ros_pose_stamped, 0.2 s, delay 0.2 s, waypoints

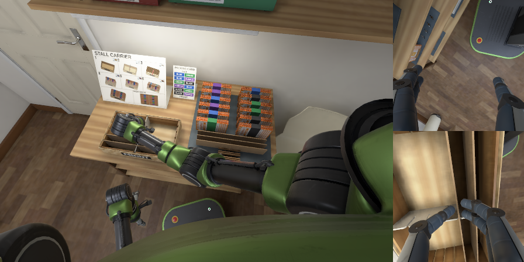R 534 151 91, -8 4 -100, -89 44 9, 11, tips 0 -15 145, 12 13 146, -12 13 146. L 224 237 -14, 17 2 -99, -98 -10 -17, 126, tips 0 75 145, 12 -74 147, -12 -74 147. Base. Head -15 62. Camera 94 -15 904, 45 -12 -88, -26 -97 0
right_pose: {position: {x: 0.5344, y: 0.1513, z: 0.0908}, orientation: {x: 0.528, y: -0.848, z: -0.038, w: 0.022}}
right_gripper: {position: 0.0106}
right_thumb: {thumb_x: 0.0000, thumb_y: -0.0149, thumb_z: 0.1449}
right_index: {index_x: 0.0115, index_y: 0.0128, index_z: 0.1463}
right_middle: {middle_x: -0.0115, middle_y: 0.0126, middle_z: 0.1463}
left_pose: {position: {x: 0.2237, y: 0.2369, z: -0.0141}, orientation: {x: -0.739, y: 0.668, z: -0.058, w: 0.064}}
left_gripper: {position: 0.1261}
left_thumb: {thumb_x: 0.0000, thumb_y: 0.0752, thumb_z: 0.1454}
left_index: {index_x: 0.0115, index_y: -0.0741, index_z: 0.1465}
left_middle: {middle_x: -0.0115, middle_y: -0.0741, middle_z: 0.1465}
base: {forward: 0.0000, left: 0.0000, turn_left: 0.000}
head: {pan: -0.263, tilt: 1.085}

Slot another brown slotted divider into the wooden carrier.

right_pose: {position: {x: 0.5167, y: 0.0994, z: 0.1226}, orientation: {x: 0.529, y: -0.848, z: -0.037, w: 0.023}}
right_gripper: {position: 0.0130}
right_thumb: {thumb_x: 0.0000, thumb_y: -0.0152, thumb_z: 0.1449}
right_index: {index_x: 0.0115, index_y: 0.0149, index_z: 0.1464}
right_middle: {middle_x: -0.0115, middle_y: 0.0148, middle_z: 0.1463}
left_pose: {position: {x: 0.2236, y: 0.2369, z: -0.0141}, orientation: {x: -0.739, y: 0.668, z: -0.059, w: 0.067}}
base: {forward: -0.0001, left: -0.0002, turn_left: 0.000}
head: {pan: -0.260, tilt: 1.084}
